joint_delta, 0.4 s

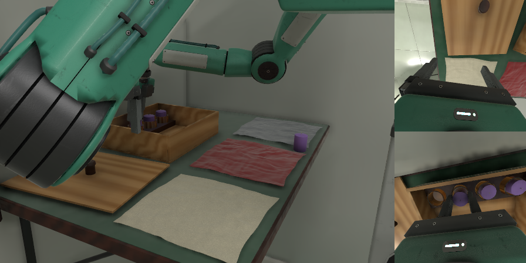R joints 32 6 -33 72 18 -88 23, 663 -105 77, 17 2 -98, 10 -99 0, 37. L joints 17 41 -42 123 43 -103 53, 407 217 151, 0 0 -100, 0 -100 0, 110. Torso joints 785. Base. Camera -95 666 371, 53 -79 -31, -83 -56 1

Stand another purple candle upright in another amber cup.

R496497498480496522497498 B500500500
